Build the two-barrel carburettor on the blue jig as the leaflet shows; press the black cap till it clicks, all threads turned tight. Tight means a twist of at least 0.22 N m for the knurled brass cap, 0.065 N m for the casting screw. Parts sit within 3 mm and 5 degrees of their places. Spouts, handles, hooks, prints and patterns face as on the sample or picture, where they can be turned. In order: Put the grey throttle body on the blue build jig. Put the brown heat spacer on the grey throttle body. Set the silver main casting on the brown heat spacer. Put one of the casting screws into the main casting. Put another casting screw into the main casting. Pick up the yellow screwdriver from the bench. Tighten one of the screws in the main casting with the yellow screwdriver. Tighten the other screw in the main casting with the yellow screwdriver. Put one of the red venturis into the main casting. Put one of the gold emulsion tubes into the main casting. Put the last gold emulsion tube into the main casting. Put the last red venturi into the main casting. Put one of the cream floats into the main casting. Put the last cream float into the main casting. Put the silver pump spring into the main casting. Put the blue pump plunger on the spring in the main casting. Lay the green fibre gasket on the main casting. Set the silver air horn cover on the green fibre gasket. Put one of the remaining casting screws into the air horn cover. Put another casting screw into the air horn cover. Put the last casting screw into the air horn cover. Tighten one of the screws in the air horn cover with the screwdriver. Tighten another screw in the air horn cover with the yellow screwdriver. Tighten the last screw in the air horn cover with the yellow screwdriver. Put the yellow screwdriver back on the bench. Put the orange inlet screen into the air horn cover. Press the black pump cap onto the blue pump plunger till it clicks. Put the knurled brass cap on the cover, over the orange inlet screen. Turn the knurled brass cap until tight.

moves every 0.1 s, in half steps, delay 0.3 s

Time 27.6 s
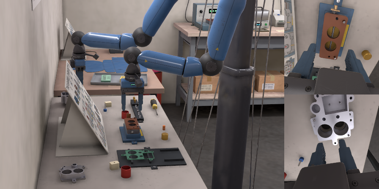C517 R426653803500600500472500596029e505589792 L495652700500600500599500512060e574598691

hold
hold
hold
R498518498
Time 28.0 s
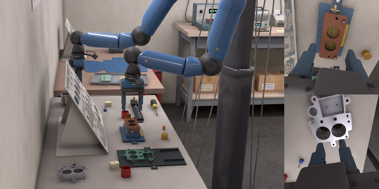C517 R424653804500600500474500596029e503588792 L495652700500600500599500512060e574598691

R495536497
R492550498
R490556498
R495552497
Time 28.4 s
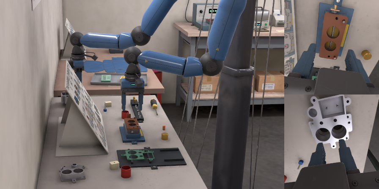C517 R424656803500600500474500596029e503588792 L495652700500600500599500512060e574598691

R498540500
R500532500
R500524500
R500512500
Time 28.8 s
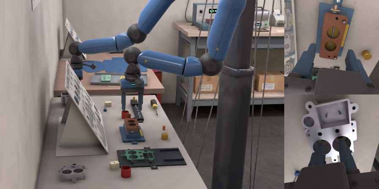C517 R423668803500600500473500596029e498584793 L495652700500600500599500512060e574598691

hold
hold
R502500500500498500470
hold
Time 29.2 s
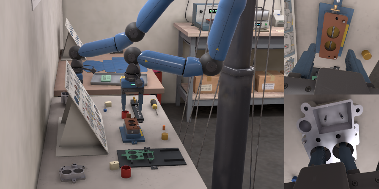C517 R422672803500600500473500596029e496583793 L495652700500600500599500512060e574598691

hold
hold
hold
hold
hold
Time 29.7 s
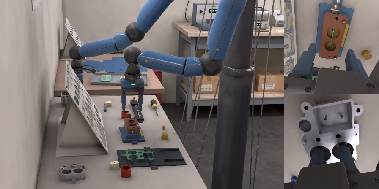C517 R423672803500600500473500596021e496583793 L495652700500600500599500512060e574598691

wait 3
R500490500 L512492474500496500500
R504478499500498500500 L525484444500494500500
R518450502500480502500 L537478416500490500500
R540430505500460502500 L547474398500486500500
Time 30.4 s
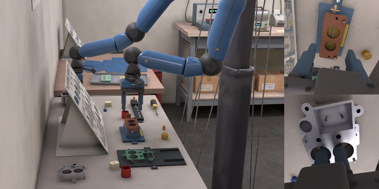C517 R423672803500600500473500596015e497584793 L496651698500600500599500513060e575598690

R572424508500442502500 L553472391500484500500
R594432509500430502500 L553472391500484500500
R605448497500420500500 L550474396498484500500
R603458480500414500500 L543476407498486500500
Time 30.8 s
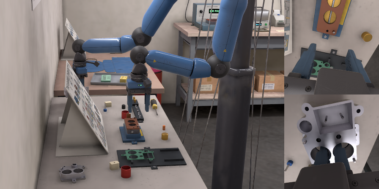C517 R431659804500600500447500585015e510591792 L504646678500600501597500523060e583599687

R591470449500410500500 L531482427498490500500
R576480419500404500500 L522488449
R560488399500400500500 L513494468498498498500
R549492390500400500500 L509496479500498500500
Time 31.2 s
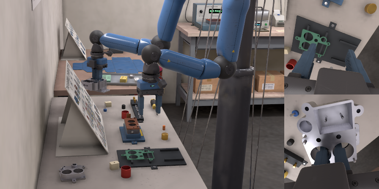C517 R451651801500600500411500545015e527597789 L513641659499600501595500532060e586599686

R543496389498400500500 L505498489500498500500
R544498387498398500500 L504498493
R544498387498400500500 L503498497
R544496385498402500500
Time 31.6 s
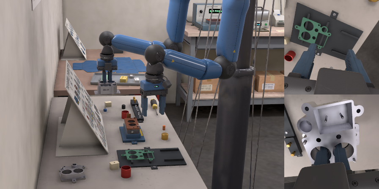C517 R465649776500600501407500463015e544600785 L516640653500600500594500534060e586599685

R545496383498406500500
R544496385498412500500
R540496394498424500500
R535496407498438498500
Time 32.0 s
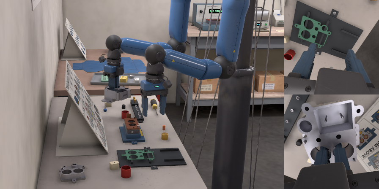C517 R475649751500600501457501410015e546600785 L516639652500600500594500534060e586599685

R526496430498456498500
R517496453498472500500
R511496470498484500500
R508496481498492500500
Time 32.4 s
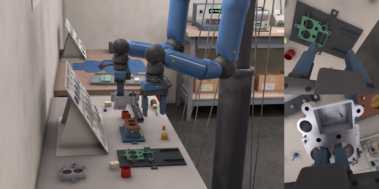C517 R482649732500600501503501400015e543599782 L516639652500600500594500534060e586599685

R505494489500494500500
R504494493
hold
R500496498
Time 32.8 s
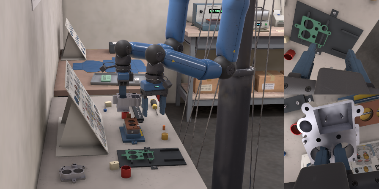C517 R484649727500600500512500401015e542599781 L516639652500600500594500534060e586599685

hold
hold
hold
hold
L502498500
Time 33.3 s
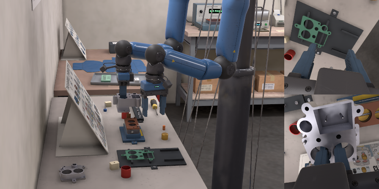C517 R484649727500600500512500401015e542599781 L516639652500600500594500534060e586599685

L504498501
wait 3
R512494472500500498500
R526494440
R537496410
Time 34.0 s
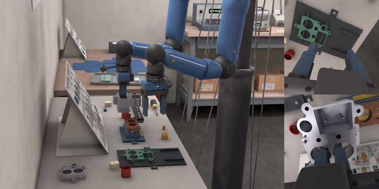C517 R484649727500600500512500401015e542599781 L516639652500600500594500534060e587599685

R544500393498498498500
R539512408
R526526440
R512528472
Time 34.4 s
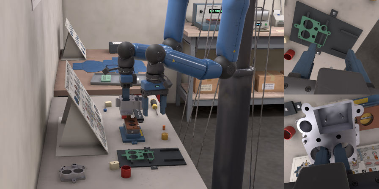C517 R490650712500600501512501401015e538598773 L516639653500600500594500534060e587599685

R505518495
R501508504
hold
hold
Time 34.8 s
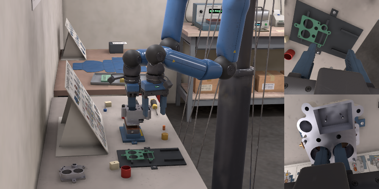C517 R494655700501600500513500401015e536597768 L516639652500600500594500534060e587599685

hold
R500500500
R500504500
hold
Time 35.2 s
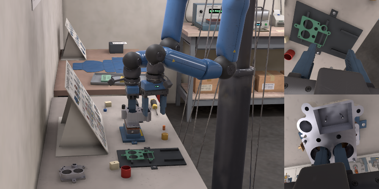C517 R494657700501600500513500401015e537597768 L516639652500600500594500534060e587599685

hold
hold
R502502500500500500514
hold
